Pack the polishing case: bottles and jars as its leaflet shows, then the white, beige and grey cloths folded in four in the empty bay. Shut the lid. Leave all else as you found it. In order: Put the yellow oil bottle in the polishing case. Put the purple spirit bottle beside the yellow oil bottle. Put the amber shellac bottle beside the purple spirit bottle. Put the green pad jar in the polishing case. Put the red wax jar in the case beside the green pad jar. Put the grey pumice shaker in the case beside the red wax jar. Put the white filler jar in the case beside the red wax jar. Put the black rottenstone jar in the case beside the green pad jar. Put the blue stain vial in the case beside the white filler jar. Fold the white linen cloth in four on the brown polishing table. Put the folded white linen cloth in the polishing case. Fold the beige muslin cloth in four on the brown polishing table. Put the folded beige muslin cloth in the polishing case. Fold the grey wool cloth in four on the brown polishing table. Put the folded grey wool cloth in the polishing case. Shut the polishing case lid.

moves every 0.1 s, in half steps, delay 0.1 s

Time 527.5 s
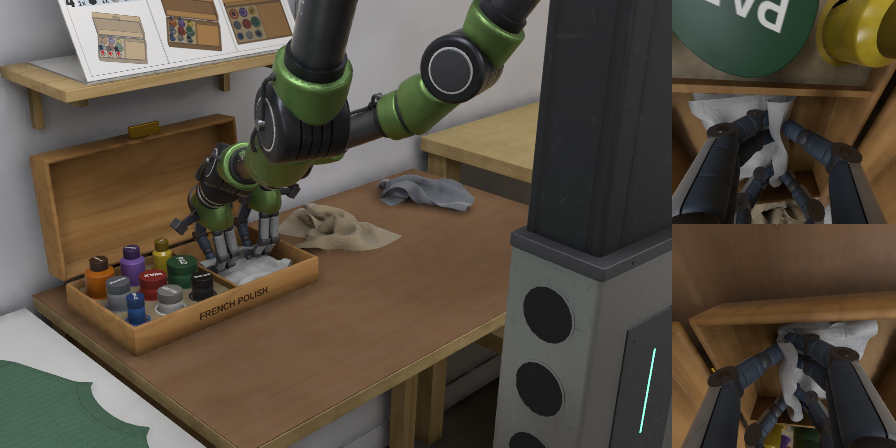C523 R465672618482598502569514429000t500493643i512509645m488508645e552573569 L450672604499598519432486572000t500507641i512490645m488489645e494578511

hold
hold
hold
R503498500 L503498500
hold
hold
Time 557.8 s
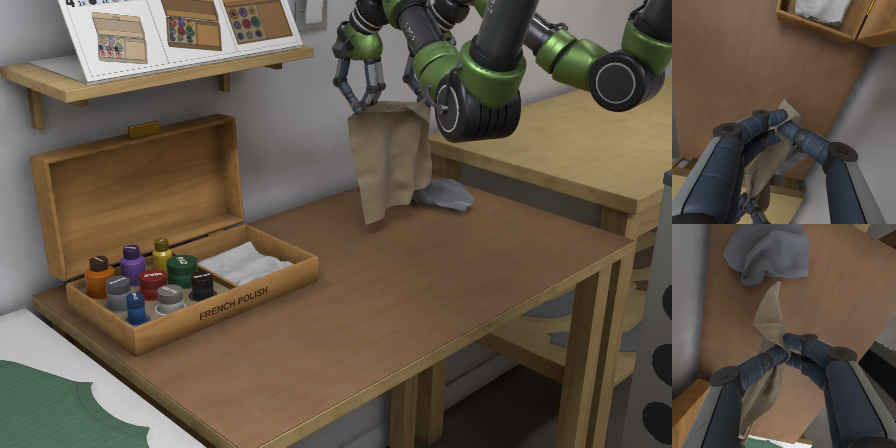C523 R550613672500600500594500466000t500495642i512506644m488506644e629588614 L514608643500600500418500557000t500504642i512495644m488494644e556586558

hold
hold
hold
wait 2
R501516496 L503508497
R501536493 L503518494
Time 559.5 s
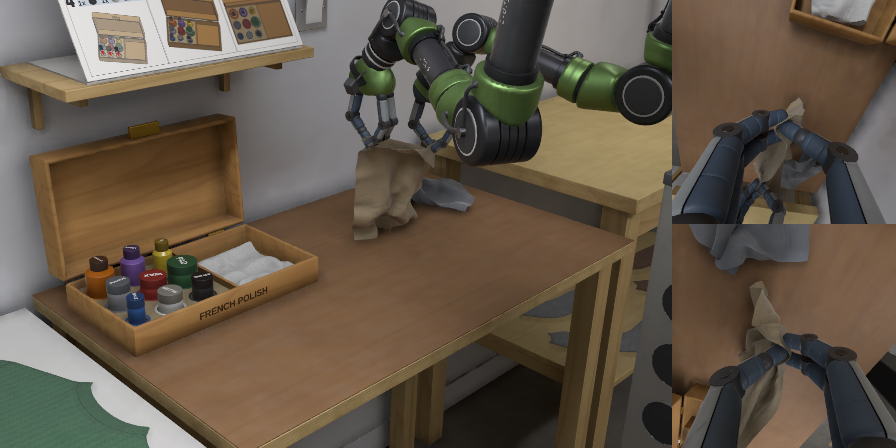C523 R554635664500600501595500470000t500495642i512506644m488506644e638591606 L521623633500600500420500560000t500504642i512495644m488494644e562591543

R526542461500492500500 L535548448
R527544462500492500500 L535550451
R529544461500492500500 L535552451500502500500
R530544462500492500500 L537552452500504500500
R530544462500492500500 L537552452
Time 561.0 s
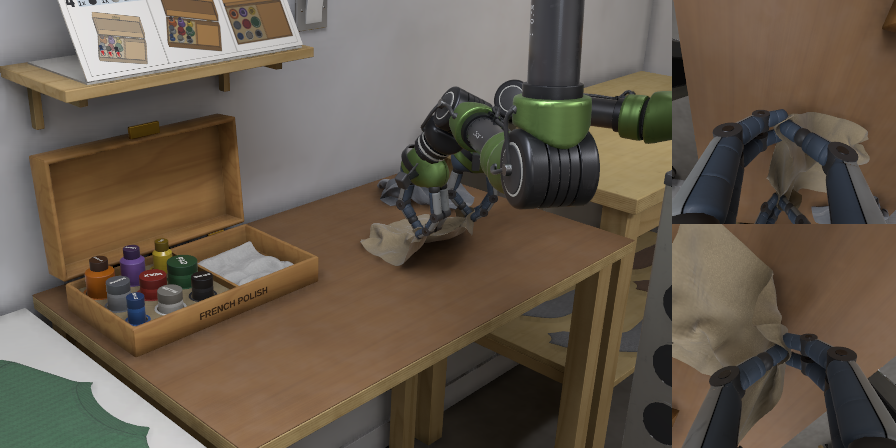C523 R571662640500600501599500488000t500495642i512506644m488506644e660593590 L543655603500600500424500565000t500504642i512495644m488494644e571592507

R537532455500490500500 L540544449
R537530455500488500500 L541542448500504500500
R537524455500488500500 L541538451500506500500
R534518461500488500500 L537532458500506500500
R529514467500490500500 L529524464
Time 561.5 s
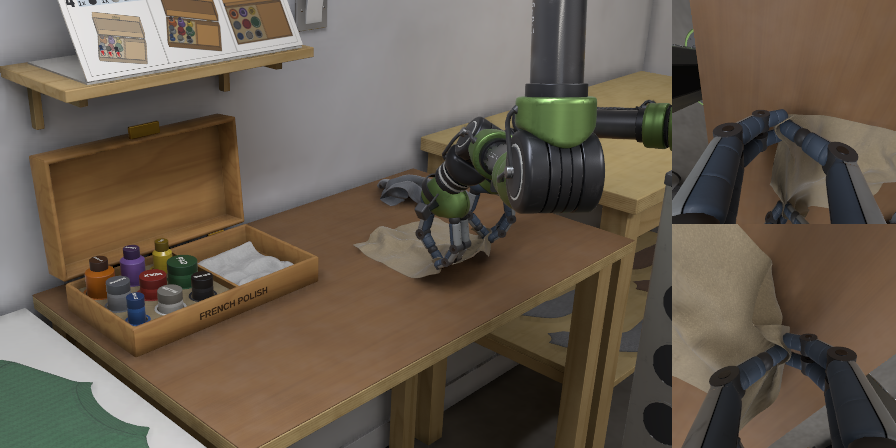C523 R579668631500600501600500496000t500495642i512506644m488506644e667592585 L552665593499600500426500568000t500504642i512496644m488494644e570590497

R519508480 L519514477
L510508487499502499500
R503500497
hold
hold
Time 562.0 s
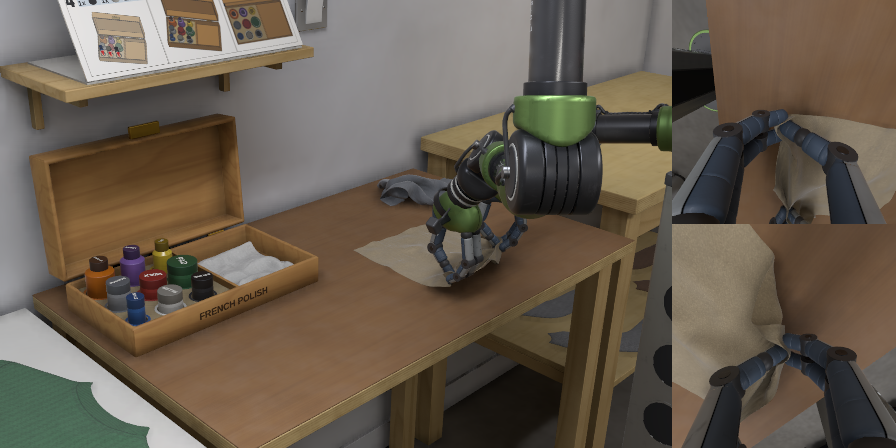C523 R582670626500600501600500501000t500495642i512506644m488506644e671591583 L556668588500600500428500569000t500504642i512496644m488494644e568588493

hold
hold
R506504497 L504506496500508500500
R508512494 L508516494500514500500
R511518491 L510524490500516500500
R510522493 L508528491501516499500
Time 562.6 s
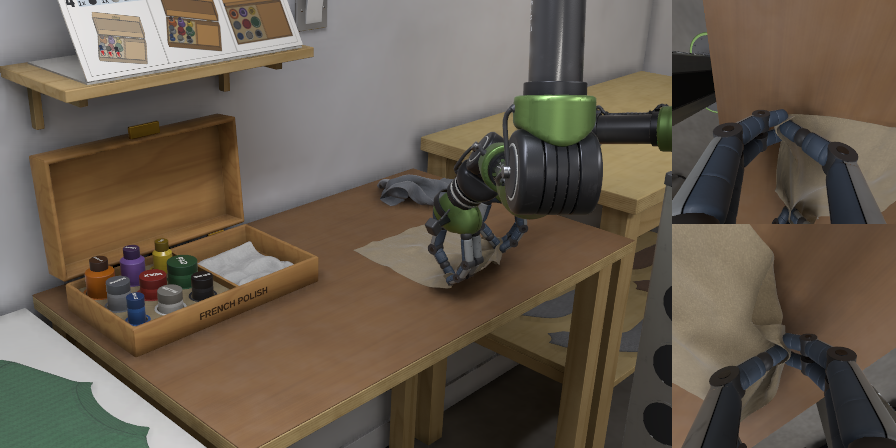C523 R583671626500600501600500501000t500495642i512506644m488506644e671591583 L556669588500600499430500572000t500504642i512496644m488494644e569588493

R508522494 L505528494
R506522497t500521487i500483491 L504526496i500516492
R504516498t500515492i500488494m500488494 L503518497t500486493i500511495m500512495
R506510500t500500499i500500499m500500499 L503510497t500499500i500499500m500501500
R508506500t500489503i500509502m500509502 L503504497t500509503i500492502m500493502
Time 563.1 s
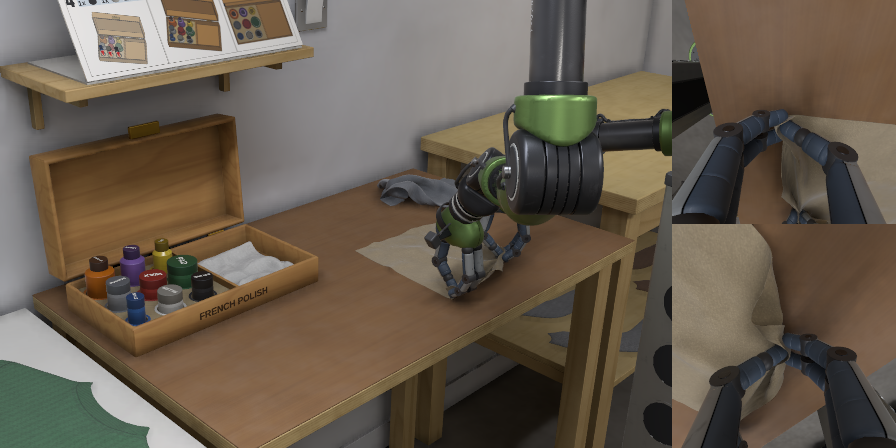C523 R584675625500600501600500500000t500495642i512506644m488506644e672591583 L557675587500600500435500576000t500504642i512496644m488494644e569588493

R508504500t500488503i500509502m500509502 L503502494t500512503i500490502m500491502
R508504500t500485503i500512502m500512502 Lt500513504i500490502m500490502
R508502500t500490502i500507501m500506501 L504500496t500507502i500494501m500494501
R510504498t500489502i500506501m500506501 L504500496
R510504498t500489501i500504500m500506500 Lt500503500i500497500m500497500
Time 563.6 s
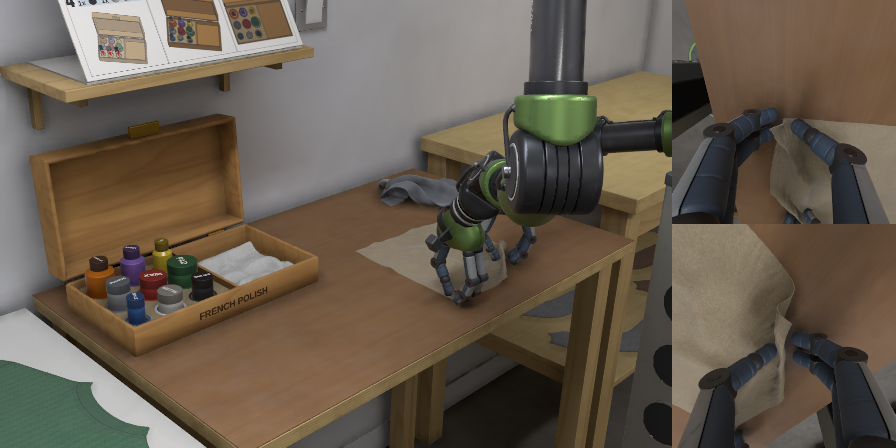C523 R586676625500600501600500500018t500482645i512518646m488517646e672590583 L558676586500600500435500576015t500517646i512485647m488484647e568588492

R510504498t500488501i500505500m500508500 L503502494t500503500
R508504500t500489501m500508500 Lt500504500i500497500m500497500
R508504500t500489501i500505500m500509500 L503502494t500504500
R508504500t500489501i500506500m500510500 Lt500505500i500497500m500497500
R508504500t500490501m500509500 L501500496t500505500i500497500
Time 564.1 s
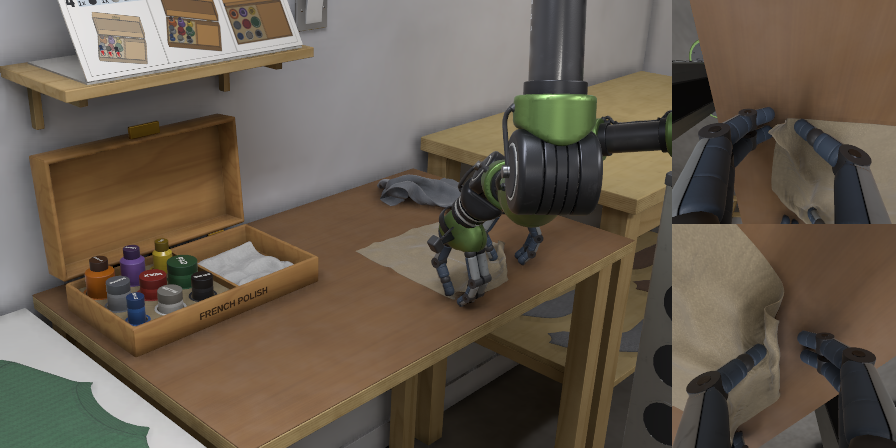C523 R587676625499600501600501500037t500471645i512524647m488526646e673590581 L558676585500600500435500576023t500521646i512481647m488481647e568588492

R508504500t500490500i500506500m500509499 L501500496t500506500i500496500m500497500
R508504500m500506500 L503500497
R510504498t500492500i500507500m500503500 L503500497t500505500i500497500m500497500
R510504498t500495500i500507500m500499500 L503500497
R510504498t500495500i500510500m500501500 L504500496t500504500i500497500m500496500
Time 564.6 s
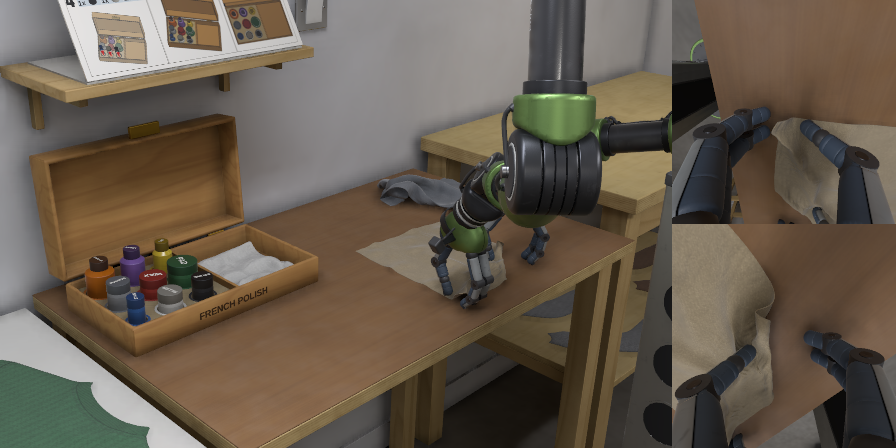C523 R589676625499600501600501500057t500459645i512530646m488537646e674590580 L559676584500600500435500576033t500527645i512477647m488477647e568588491

R510504498i500509500m500501501 L504500496
R510504498t500496500i500510500m500505501 L504500496t500503500i500497500m500497500
R510504498i500509500m500506501
R510504498t500499500m500507501 L503500497
Rt500501501i500501501m500507501
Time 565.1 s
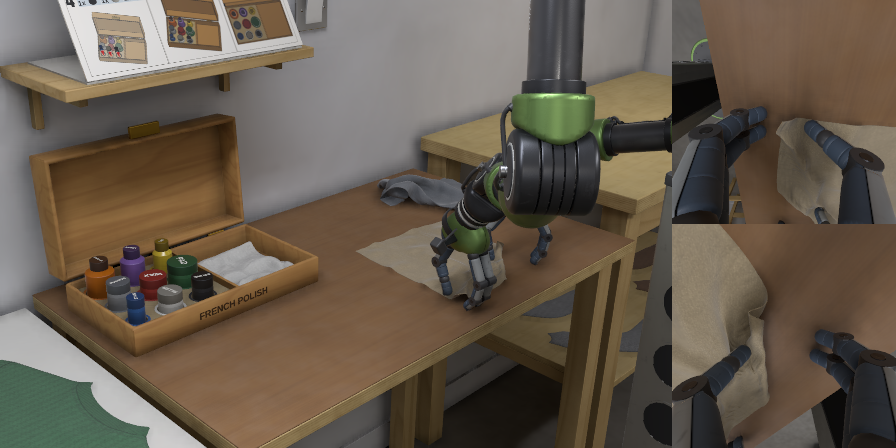C523 R590676625500600501600500500069t500454645i512543646m488536646e675589580 L559676583500600500435500576042t500532645i512473647m488473647e567587490

R507498498t500503501i500496501m500507501 L501496499t500499500
R507482498t500504501i500495500m500507501 L500480497
R508466500500498500500t500505500m500505500 L494462500501498501500i500498500m500498500
R516454507500490503500m500499500 L475452504503490503500
R527456509502482504500t500503500i500498500m500496500 L454454508506480505500t500501500i500497499m500497499
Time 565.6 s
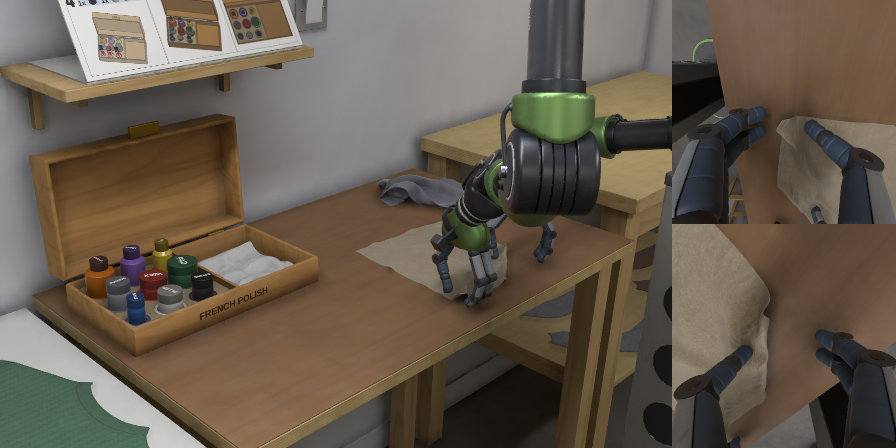C523 R592674625500600501600500501069t500457646i512541647m488544647e676589578 L559673583500600500435500576042t500531645i512472647m488472647e567587489

R537462513503474506500t500505500i500495500 L434458512510472507500
R541466514503470506500t500501500i500499500 L427464513512466508500t500502500i500497500m500497500
R541470514503470506500 L424468514512466508500
R540474513503470506500i500501500 L430470513512468508500t500502500i500498500m500498500
R534478513504474504500 L437474512510472507500
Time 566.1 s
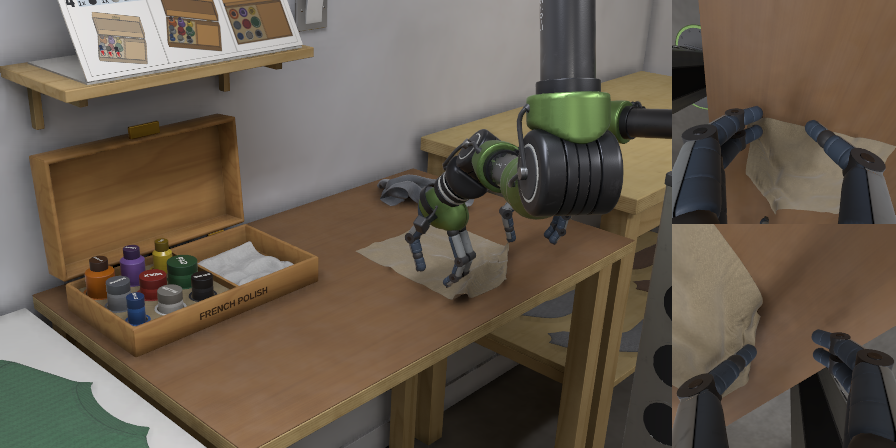C523 R599666628496600502598504518062t500460646i512539646m488540647e676587571 L547665586496600506422493562047t500533645i512468646m488469647e573587489

R530482509503480503500 L448480509509476505500i500499500m500499500
R519488507501486501500 L466486507
hold
hold
hold
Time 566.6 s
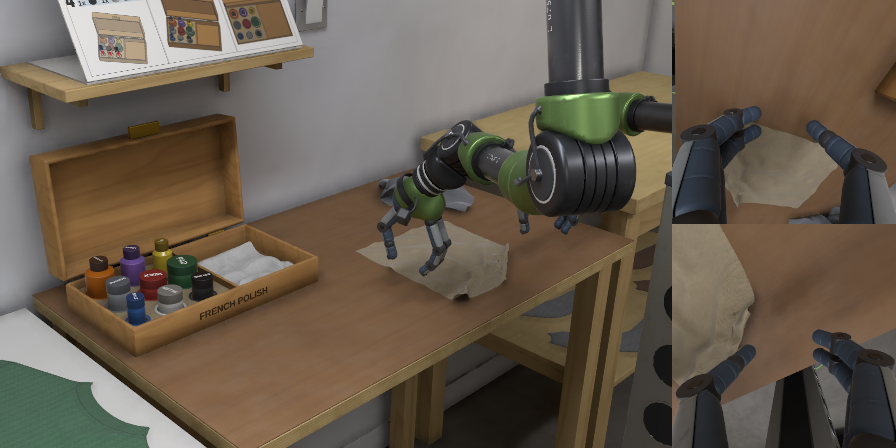C523 R604662630493600503595506531063t500460646i512539646m488540647e673586566 L537661587492599510414487549049t500534645i512467646m488467647e576587492

hold
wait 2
B500503500
B500514500
B500528500
B500542500
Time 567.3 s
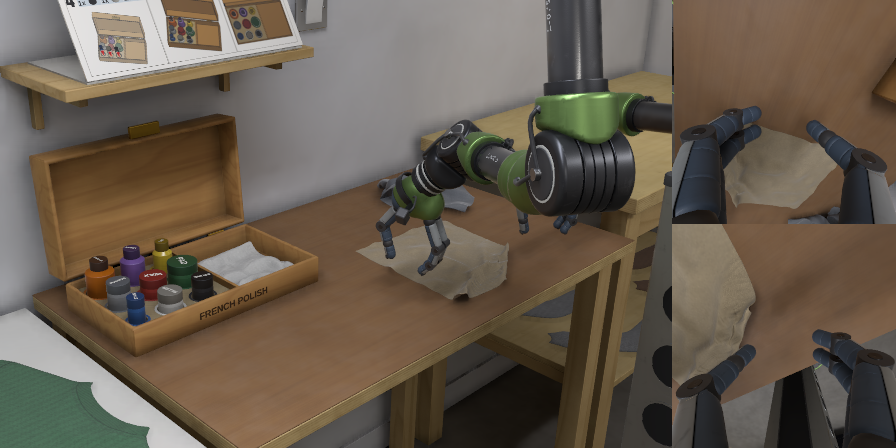C523 R603662629493600502595506532063t500460646i512539646m488540647e672586565 L536660587491599510414487549049t500534645i512467646m488467647e574587490

B500551500
B500555500
B500554499
B500548499
B500538500
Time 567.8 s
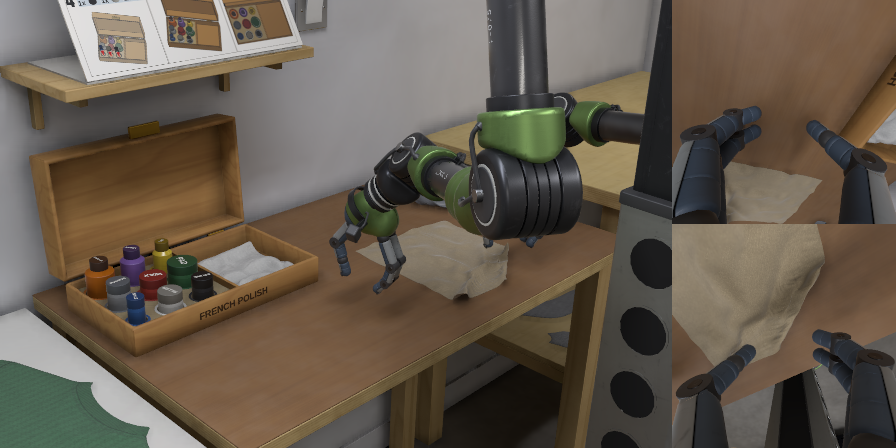C523 R582662611494600503595505532063t500460646i512539646m488540647e652586548 L514661569492599511414487549049t500534645i512467646m488467647e554587473

B500524500
B500510500
hold
hold
hold
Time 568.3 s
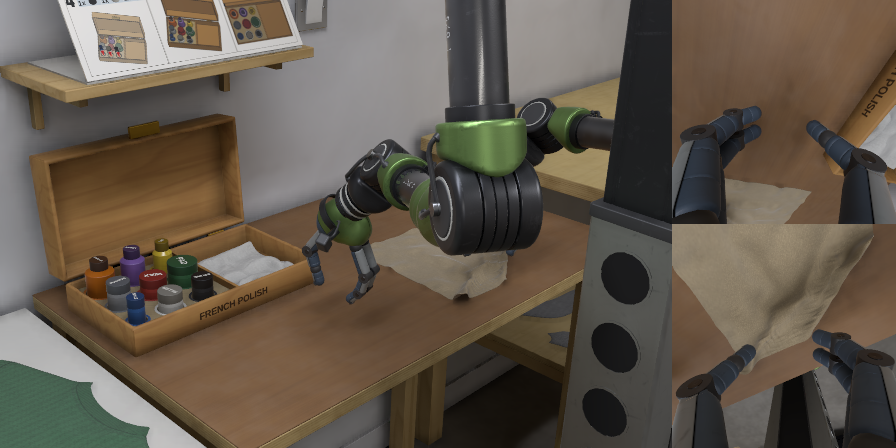C523 R573662604494600503595505532063t500460646i512539646m488540647e642586540 L506661562491599511414487550049t500534645i512467646m488467647e545588466

hold
hold
hold
hold
hold
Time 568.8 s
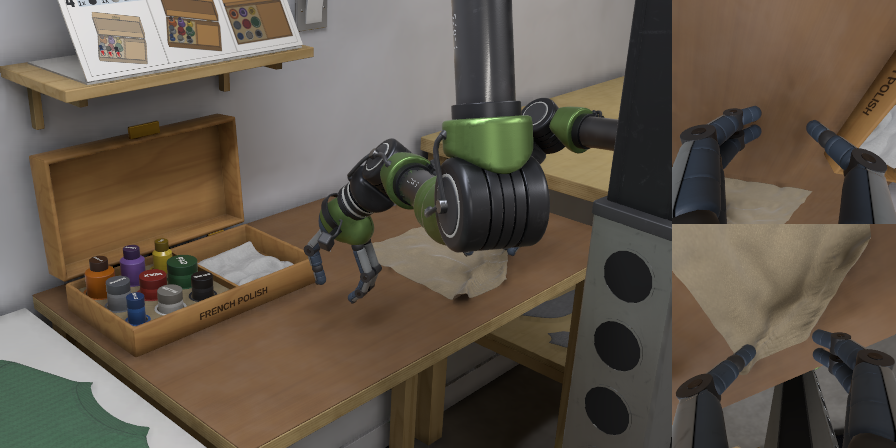C523 R574662604493600503595505532063t500460646i512539646m488540647e643586540 L506661562491599510414487550049t500534645i512467646m488467647e546587466

hold
R506500514499506501500 L502498513503486500500
R511500527497514500500 L499498521508472500500t500501500i500499500m500499500
R513500539497520500500 L497498533511460497500
R514500543499522499500t500501500i500499500m500499499 L498500537513454495500
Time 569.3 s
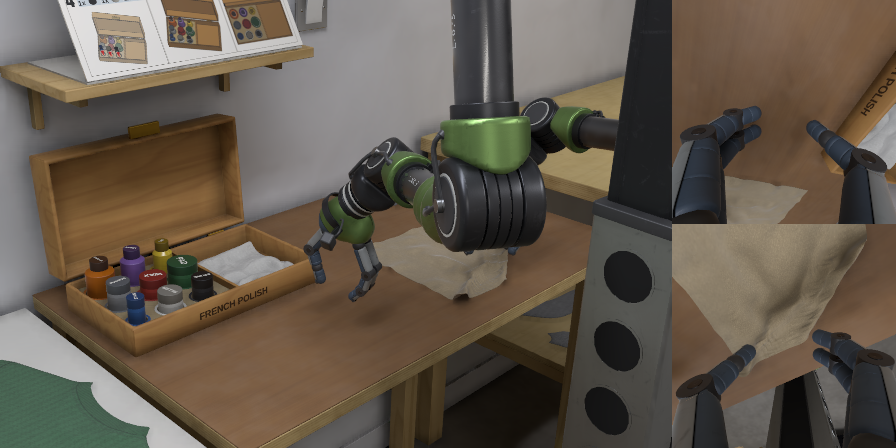C523 R574662606493600502596506529063t500460646i512539646m488540647e642587540 L506660564491599512411486544050t500534645i512467646m488467647e545588467

R517500546499524499500 L500500541513448495500m500499500
R519500550499524499500 L503500544514444494500
R520500552499526499500 L504498545514442494500
R519500553499526499500m500499500 L506498547515440492500t500501500i500499500m500499500
R519500553499528499500 L507498545515436490500
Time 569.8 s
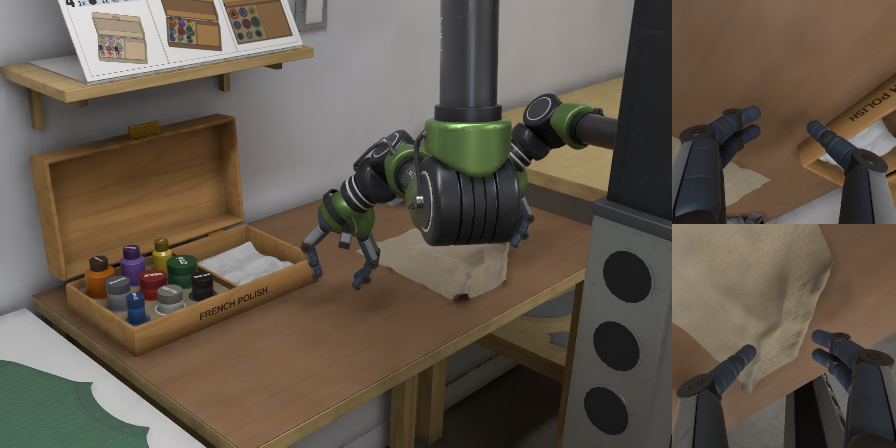C523 R578662616494600502599506512061t500460646i512538647m488539646e636588542 L506661572489598518401488507051t500535645i512467646m488466647e541591477

R517500552499528499500 L510498545517434488500
R516502550499528499500 L513498545517432485500
R514502549499530499500t500501500i500499500 L517498543515430484500t500501500i500499500m500499500
R514502546499530499500 L522500540515426481500
R511502544499530499500 L527500539515424478500i500499500
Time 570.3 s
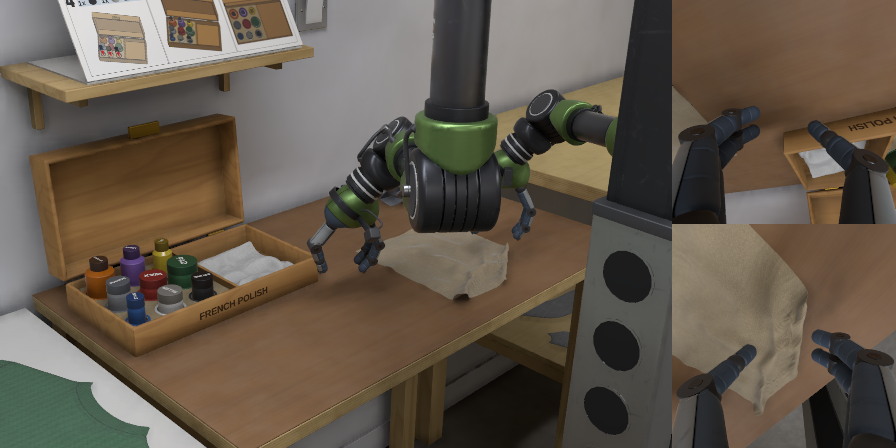C523 R581663627495600501600505491061t500460646i512538647m488538646e631590546 L508660582488596524409498459053t500535645i512466646m488466647e539593491

R508500541500528500500 L531500537516420477500
R505500535500528500500 L534502537516416474500
R500502530499528499500 L537504537515412473500
R497502524500528497500 L537506537515412470500t500501500i500499500m500499500
R494502521500528497500 L537506537515414470500
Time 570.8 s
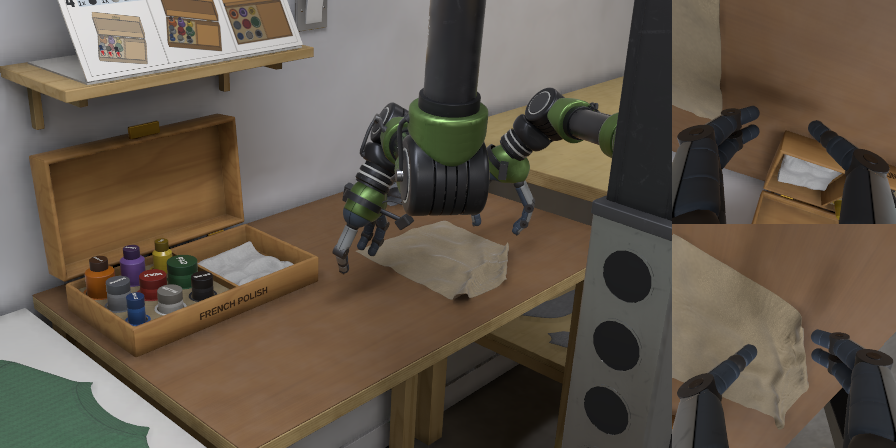C523 R583663635496600501595504470060t500461646i512538647m488538646e629591550 L514661590489595528448518416054t500536645i512465646m488465647e537593504

R495502520500528497500 L537506537513416471500t500501500
R494504519500528500500 L538506536512422473500i500499500m500499500
R493506516500526500500t500501500m500499500 L539508534511430474500
R493506516500526500500 L538508533508440477500
R493506516499524499500 L538510530504448481500t500501500i500499500m500499500
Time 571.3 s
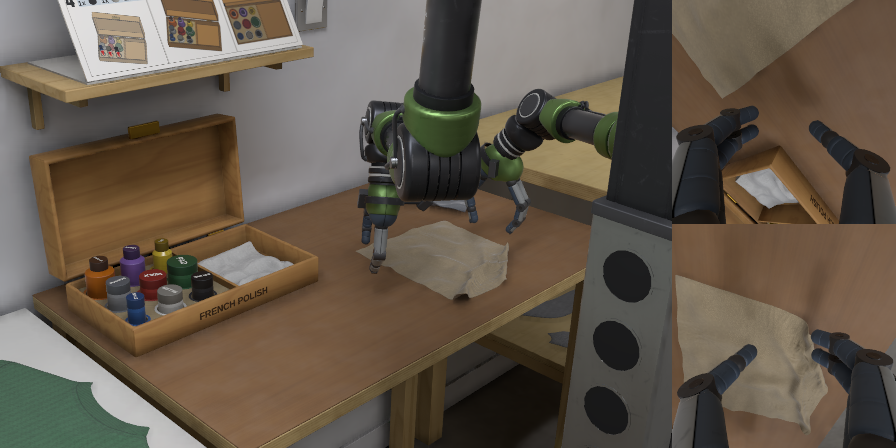C523 R581665640497600501588503452060t500461646i512538647m488538646e629592552 L522663599490595531508532406055t500537645i512464646m488464646e536592513

R495508514499524499500 L538508530499454483500
R495508511499522499500 L538510527495460485500
R495508511501522499500 L538510524492464485500
R495506511501520499500 L535512522491468486500
R495508509501520499500 L535510522487470488500
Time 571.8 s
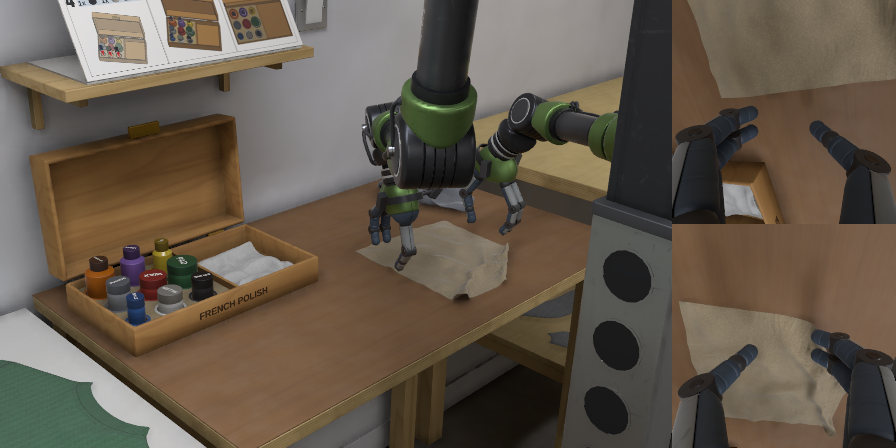C523 R580666643498600500578501437059t500462646i512538647m488537646e628592555 L530665605492596527543528414057t500537645i512464646m488464646e536590521

R495508506500518500500 L535512519486474489500
R496508504500518500500 L533510517484478491500
R496508504499516499500 L532510516484482491500
R497506503499514499500 L527510515483486492500
R497506503501512499500 L524510512484488493500
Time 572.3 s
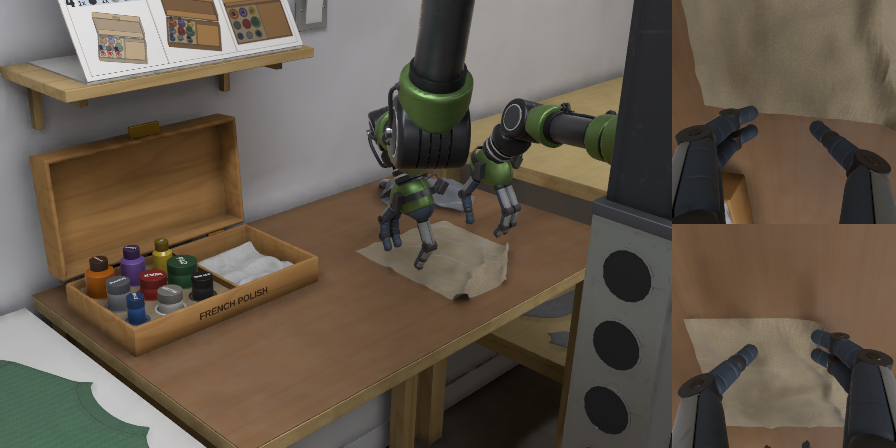C523 R579668645499600500569501427059t500462646i512538647m488537646e628592557 L537668609495599516560515422057t500537645i512464646m488464646e536587531

R499504501501508499500 L516506507
L510502501
R499498499500502500500
hold
R500498497
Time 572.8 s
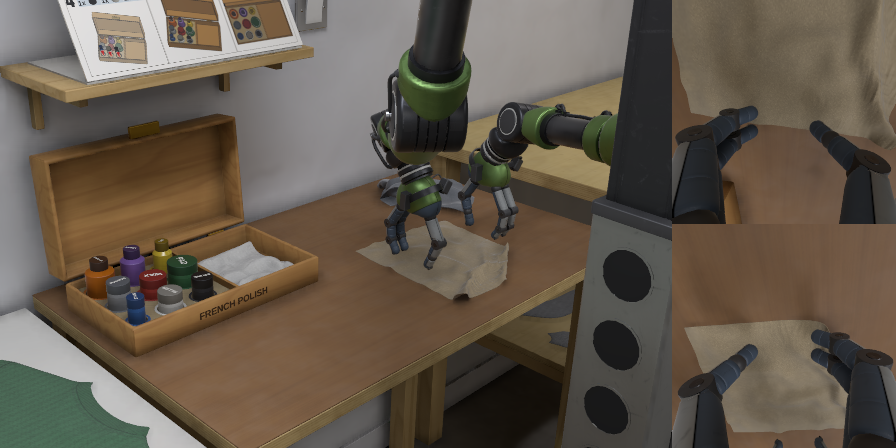C523 R579669646500600500565500424059t500462646i512538647m488537646e628592557 L541669611497600508564508424057t500537645i512464646m488464646e536584538

hold
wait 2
L497500497
hold
L498498496
L498498496
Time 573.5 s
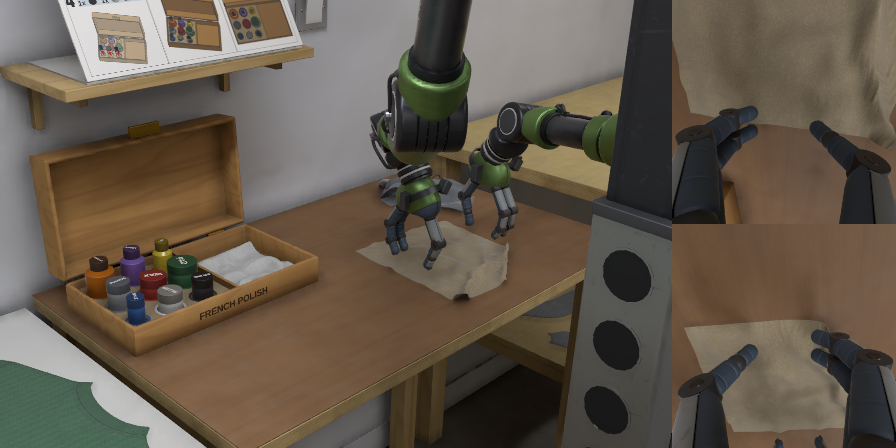C523 R579669646500600500564500424059t500462646i512538647m488537646e628592558 L541669611497600509564508424057t500537645i512464646m488464646e536584538

hold
hold
hold
R500510497499500499500 L506512500493500499500
R498524496497500497500 L511524502487500499500
R498532496 L513532504486500498500
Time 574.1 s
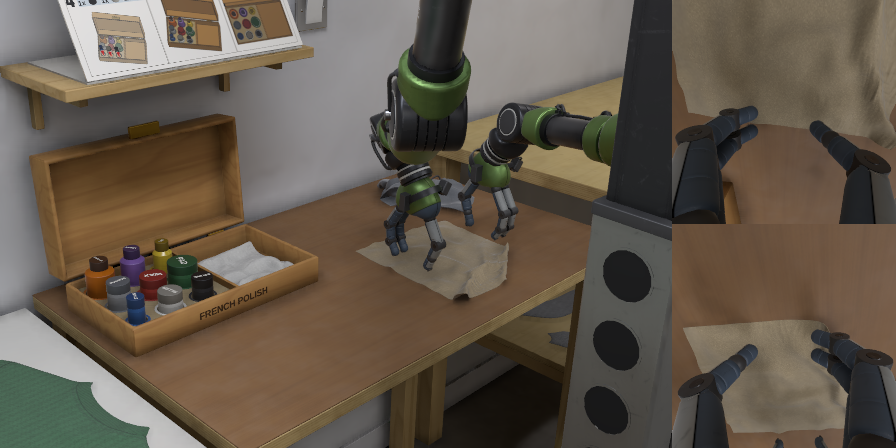C523 R579670646500600499564500424059t500462646i512538647m488537646e628592558 L541670611498600507564507424057t500537645i512464646m488464646e536584538

R498534496 L509532503
R501528496499500499500 L506526500
R501520496 L503520497
R501512496 L501510496
L500506494500500500500
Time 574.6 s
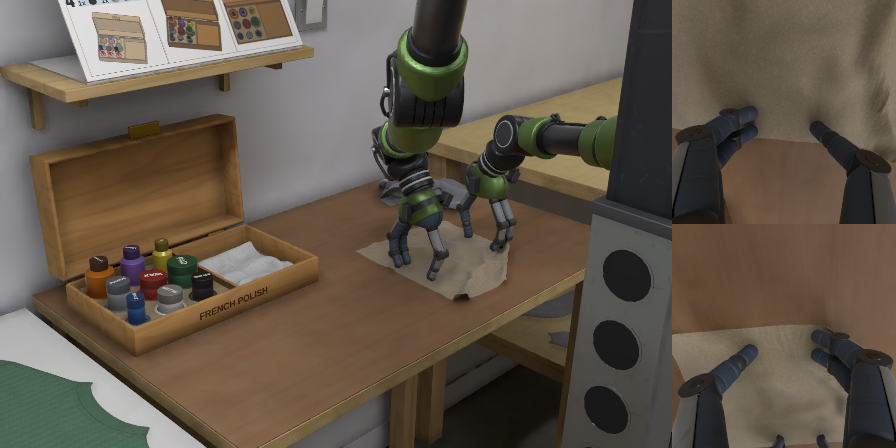C523 R578676646501600498564498424059t500462646i512538647m488537646e627593560 L542676612499600501564502424057t500537645i512464646m488464646e536578548

Lt500501501
hold
Lt500502501
Rt500504500i500497500m500497500 Lt500497500i500502500m500502500
Rt500512498i500490499m500491499 Lt500491499i500506500m500506500
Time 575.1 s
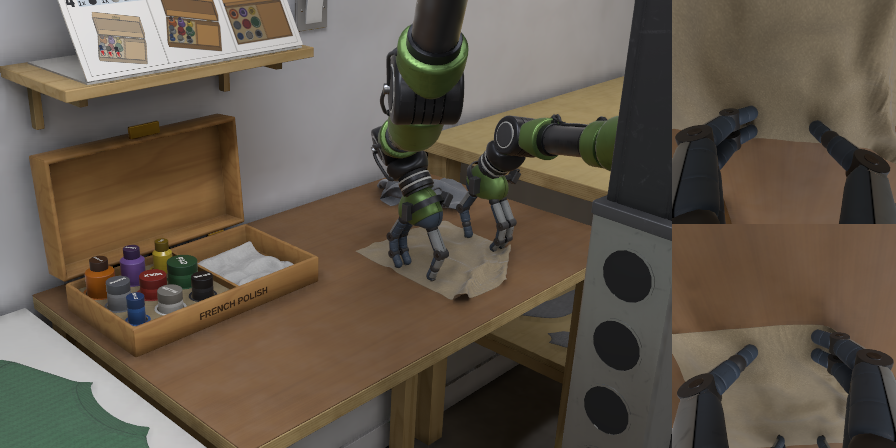C523 R578676646501600499564499423058t500462645i512538646m488537646e627593560 L543676611499600501565501424056t500537645i512464646m488463646e535577549

Rt500520495i500484497m500485497 Lt500486498i500511499m500511499
Rt500521495i500484497m500485497 L500506497t500485497i500511498m500512498
Rt500514497i500488498m500488498 Lt500486497i500512498m500513498
Rt500504501i500494501m500494501 Lt500493499i500508499m500508499
Rt500499502 Lt500498501i500504501m500504501
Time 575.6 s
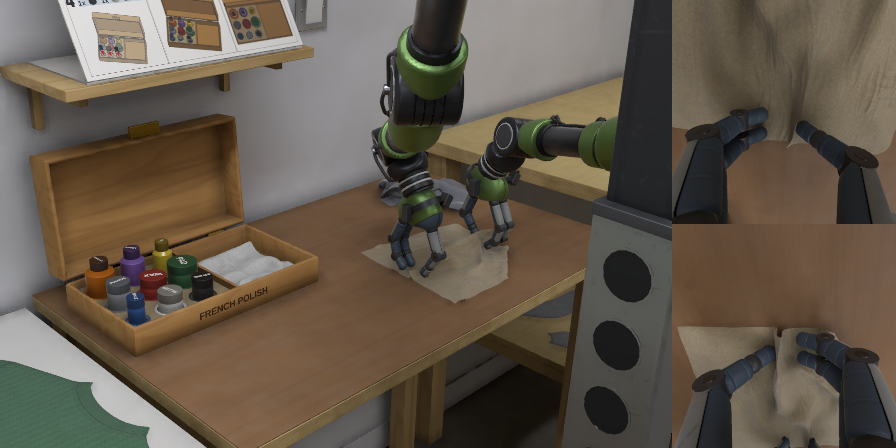C523 R579677645501600498564498424019t500484641i512520643m488520643e627593560 L542677612498600501565502424026t500519642i512476644m488476644e536578549

Rt500497503i500500502m500500502 Lt500501501
Rt500495502i500503501m500503501 Lt500504502i500498502m500498502
Rt500491503i500507502m500507502 Lt500508502i500495501m500495501
Rt500487503i500510502m500510502 Lt500511502i500492501m500493501
Rt500487502i500510501m500510501 Lt500511502i500492501m500492501
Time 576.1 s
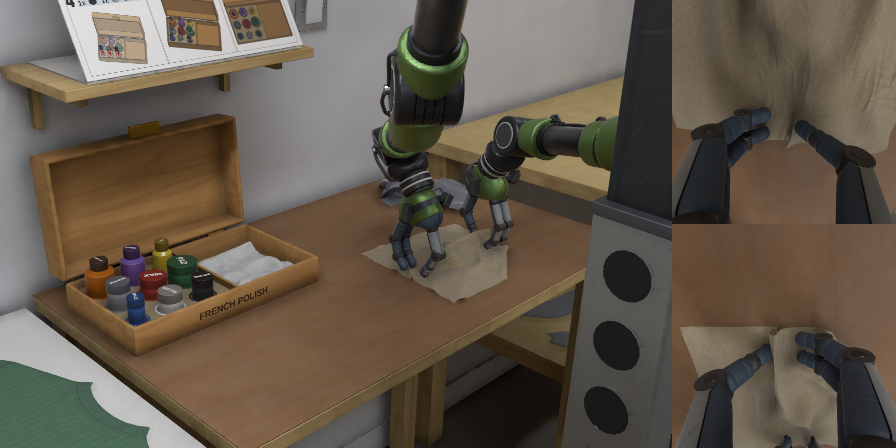C523 R578676645501600498564498424025t500480644i512522645m488522646e627593560 L543676612498600502565502424028t500522644i512477645m488476645e536578549

R500504497t500488502i500509501m500508501 Lt500511502i500493501m500493501
Rt500489502i500507501m500506501 Lt500510502i500494501m500494501
Rt500490502i500505501m500505501 Lt500510502
Rt500496501i500499500m500499500 Lt500504502i500501501m500501501
Rt500505499i500496499m500495499 Lt500495499i500505499m500505499
Rt500512497i500490498m500489498 Lt500486497i500512498m500511498
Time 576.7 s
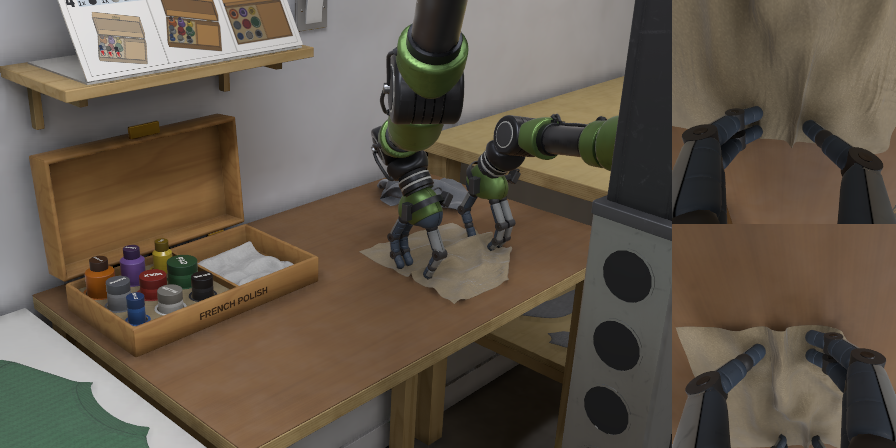C523 R578676645501600499564498424044t500471645i512531647m488531647e627593560 L542676612499600501565502424043t500529645i512469647m488469646e535577550

Rt500519494i500485496m500485496 L500506494t500479493i500517496m500516496
Rt500516495i500488497m500488497 Lt500484495i500513497
Rt500490503i500505502m500506502 Lt500494499i500506499m500507499
Ri500511504m500512504 Lt500501502i500501501m500501501
Rt500488504i500510504m500511504 Lt500504503i500499502m500498502
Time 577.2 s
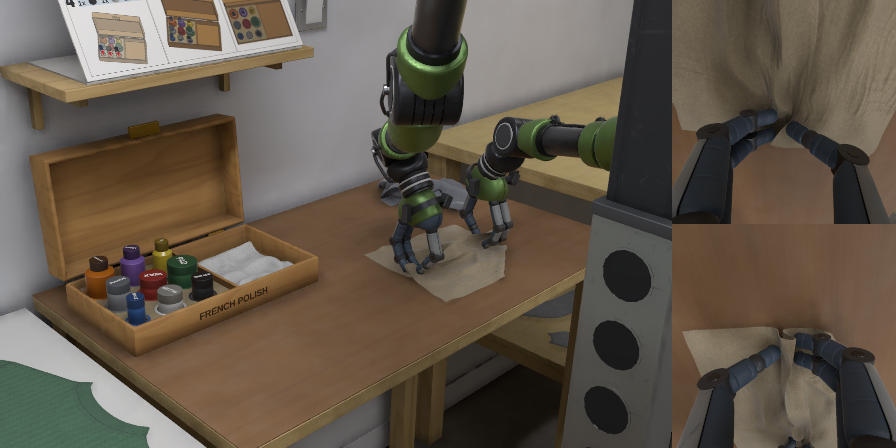C523 R578677646501600498564498424016t500486641i512518644m488518644e627593560 L542677611499600501565502424008t500510640i512485643m488485643e536578549

Rt500494502i500506503m500507503 Lt500508503i500495502m500495502
Ri500504502 Lt500512503i500492502m500492502
Rt500497501 Lt500512503i500491502m500491502
Rt500498501i500503501m500503501 Lt500511503i500492502m500492502
Ri500502501 Lt500510503i500493502m500493502
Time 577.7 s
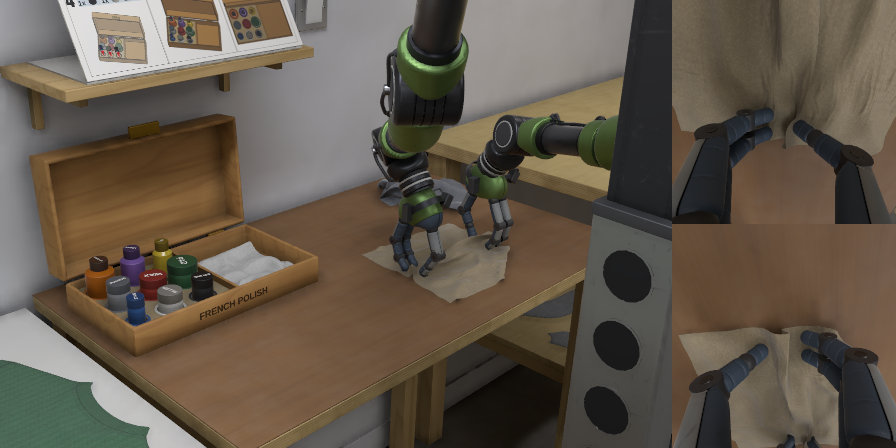C523 R578676646501600498564498424036t500474645i512526647m488527647e627593560 L542676611499600501564502424023t500520643i512479645m488479645e536578549

Rt500503499i500497499m500496499 Lt500502501i500500501m500500501
Rt500511497i500490497m500489497 Lt500495499i500506499m500506499
Rt500518494i500484495m500484495 Lt500489497i500510498m500510498
Rt500517494i500485496m500485496 Lt500487496i500511497m500510497
Rt500509497i500492498m500492498 Lt500493498i500506498
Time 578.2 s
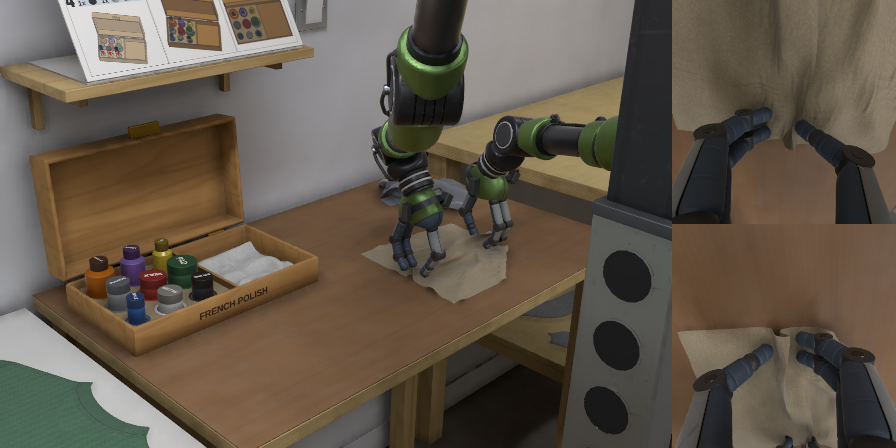C523 R578677645501600498564498424018t500483643i512518645m488518645e627593560 L542676611499600501565502424021t500519643i512480646m488480645e536578549

Rt500500502i500498501m500498501 Lt500499500i500502500m500502500
Rt500497503i500501502m500501502 Lt500502502m500500501
Rt500495503i500503502m500503502 Lt500504503i500498502m500498502
Rt500492503i500506502m500507502 Lt500506503i500496502m500496502
R500500497t500491503i500509503m500509503 Lt500508503i500495502m500495502
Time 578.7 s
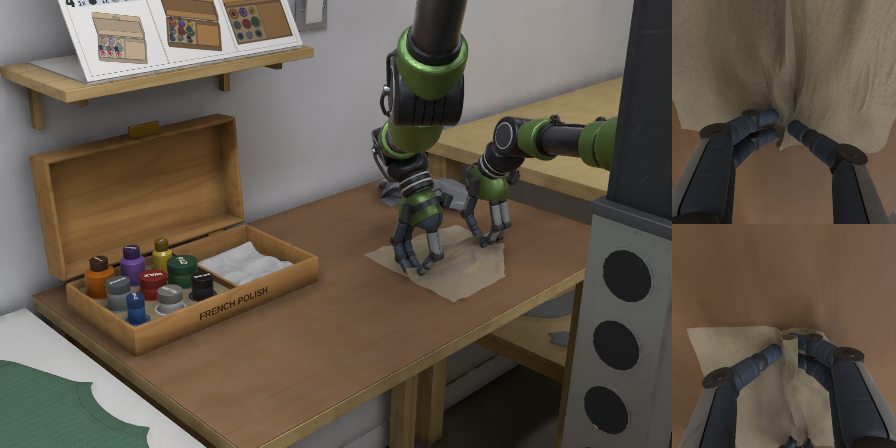C523 R578677645501600498564498424005t500489642i512511644m488511644e627593560 L542676611499600501564502424010t500512643i512486645m488485644e536578549

Rt500491503i500508502m500508502 Lt500509503i500495502m500495502
Rt500492503i500507502m500507502 Lt500509503i500495502m500495502
Rt500492502i500506501m500506501 Lt500509502i500495501m500495501
Rt500499500i500499500m500499500 Lt500501501i500501500m500501500
Rt500504499i500495499m500494499 Lt500496499i500504499m500504499
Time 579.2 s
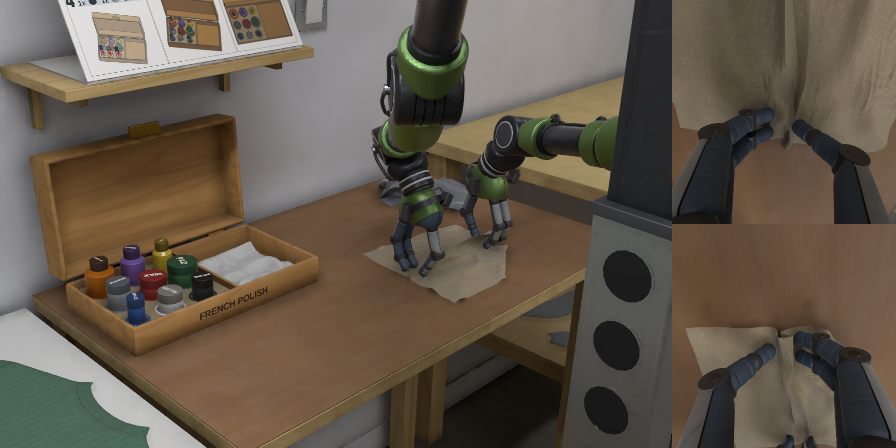C523 R578676645501600498564498424021t500482645i512520646m488520646e627593560 L542676611499600501564502424020t500518645i512481647m488481646e536578549

Rt500510497i500490498m500490498 Lt500490497i500509498m500509498
Rt500515494i500488496m500488496 Lt500486495i500511496m500511496
Rt500519491i500485494m500485494 Lt500483492i500515494m500514494
Rt500512495i500490497m500490497 L501500496t500488494i500511496m500511496
Rt500505499i500495499m500495499 Lt500495499i500505499m500505499
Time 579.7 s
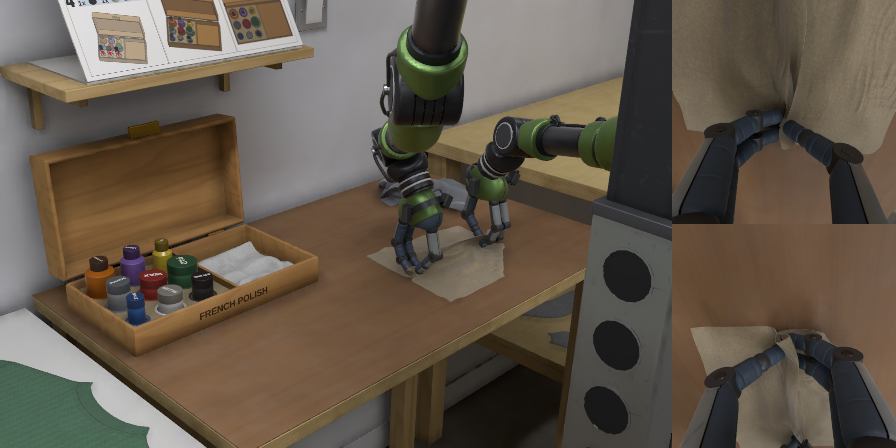C523 R578677645501600498564497424000t500494640i512509643m488509643e627593560 L542677611499600501565502424000t500505640i512492643m488491643e536578549

Rt500501501i500497500m500497500 Lt500499501i500502501m500502501
Rt500499501i500499500m500499500 Lt500501502i500500501m500500501
Rt500499501i500499500m500499500 Lt500500501i500501500
Rt500500501 Li500501500
R501498499t500503500i500497500m500497500 Lt500498500i500502500m500502500
Rt500510495i500492497m500491497 Lt500492497i500507498m500507498
Rt500518490i500485493m500485493 Lt500487493i500511495m500511495
Rt500520488i500483492m500483492 Lt500480488i500517492m500517492
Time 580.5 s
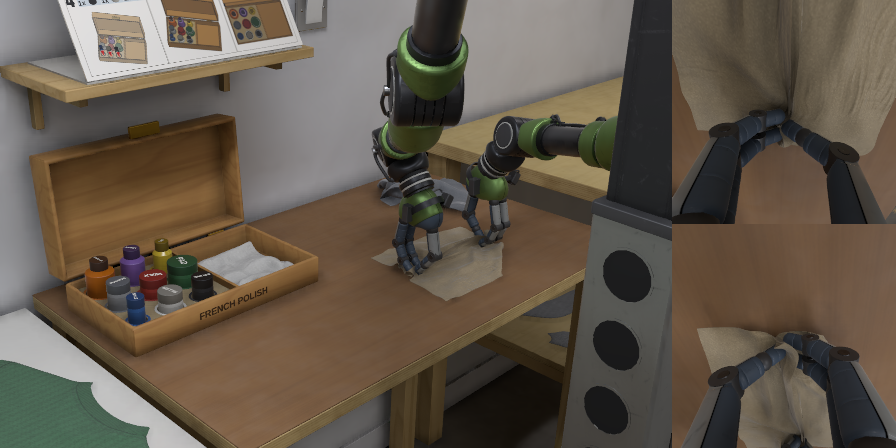C523 R579676645501600498564497424000t500494642i512507644m488507644e627593560 L543676611499600501565502424000t500506642i512493644m488492644e536578549

R499498499t500520488i500483492m500483491 L500498497t500480487i500518491
Lm500517492
hold
hold
R494480500501494501500 L501482493504496504500
R489462503501488501500 L502464489509490508500
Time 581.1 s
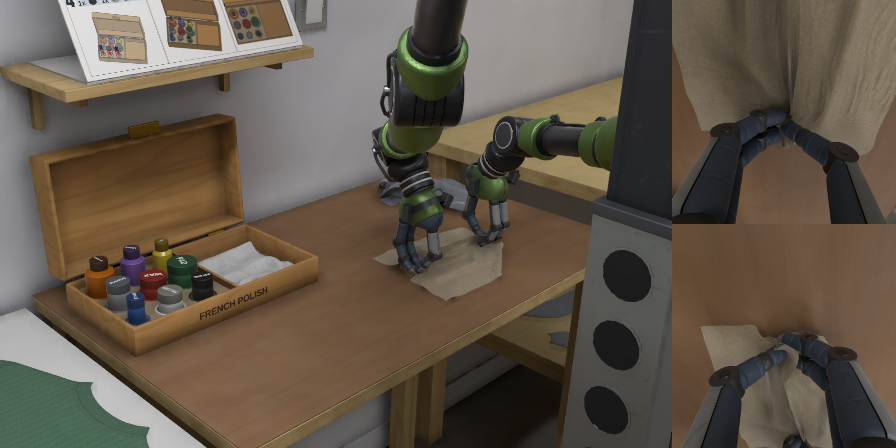C523 R578676645501600498564497424000t500495642i512506644m488507644e627593560 L543676611499600501565502424000t500505642i512493644m488494644e536578549

R483440506501482501500 L505442483513482512500
R478428506503478503500 L506428479516478515500
R471422508503476503500 L509420476515474517500
R466422507501472501500 L511422474515472517500
R461426507501468501500 L511426477513468515500
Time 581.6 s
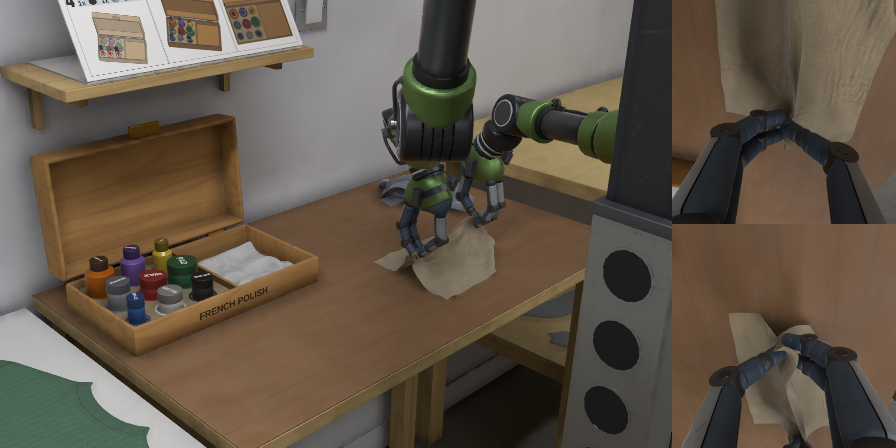C523 R575665647500600500573500432000t500495641i512506644m488507644e627593560 L543665609490599509572514432000t500505642i512493644m488494644e538587532

R456430506500464500500 L509432476509464514500t500480488
R453436503500460500500 L511436474507460513500
R451438503500460500500 L512440473506458511500
R448442500500458500500 L516442471506458511500
R446446496499460501500 L518446473506460508500
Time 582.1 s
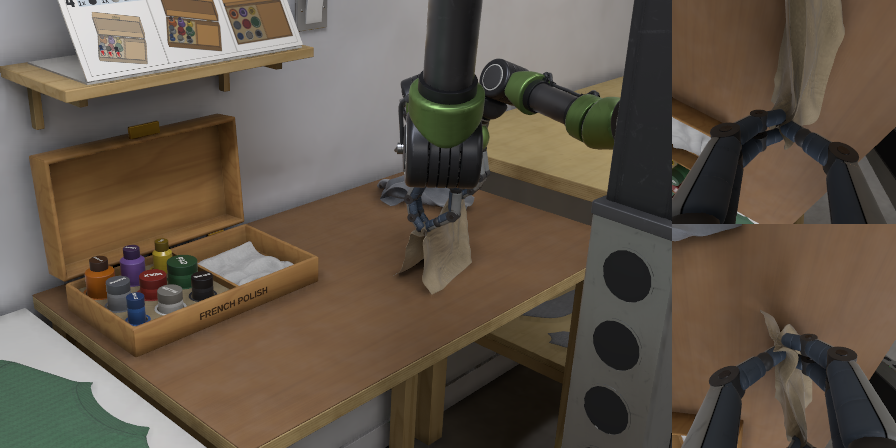C523 R566651648500600500588500453000t500495641i512506644m488507644e624593565 L545651604477597511585526455000t500505642i512494644m488494644e539591519

R447456495499458501500 L519456477504460504500
R452464493499458501500 L518466481503458497500
R455474493500458500500 L519476485500458492500
R453478492500458500500 L518480487498458490500
R453482489500460500500 L519482488498458490500
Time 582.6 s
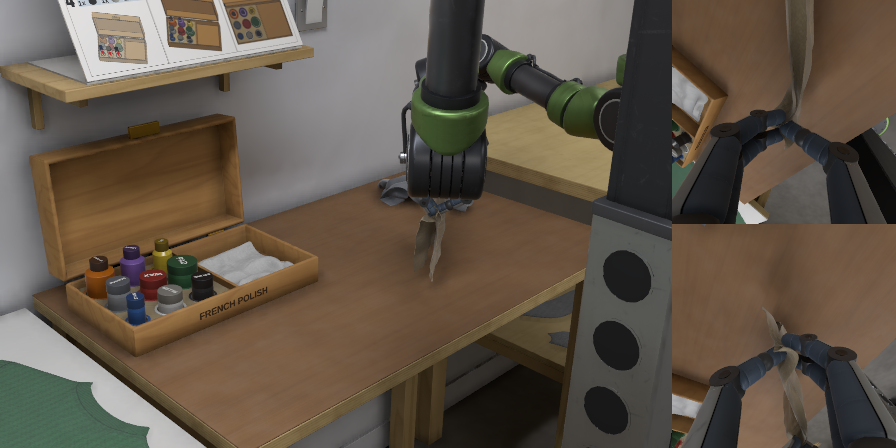C523 R555642648500600500598500482000t500496641i512506644m488507644e620593573 L549642600472596506594528483000t500505642i512494644m488494644e540592514

R453484486500460500500m500483492 L522484488500458489500
R454486482500460500500 L524486489501460487500
R456488480500458500500 L524490492501460487500m500516492
R457490479499458501500t500520488m500483491 L522492494502460486500
R460494479499460501500 L523494496504460487500
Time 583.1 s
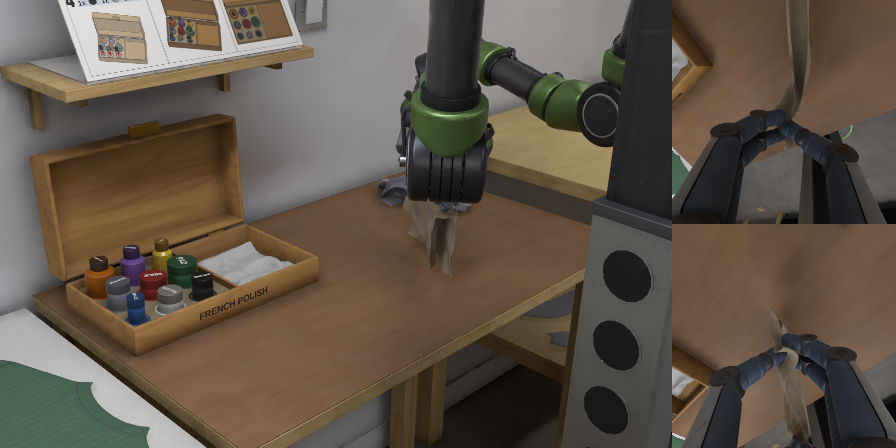C523 R545639645500600500599500512000t500496641i512506644m488506644e615592579 L554639598480598498597520512000t500505642i512494644m488494644e539592511

R461496477499460501500 L523496496505460486500
R462498476500460500500i500483492 L524498498505460486500
R464498474500460500500 L524500498505462486500
R465498476500464500500 L521498498507464487500
R475498482500474500500m500482491 L514500497504474490500
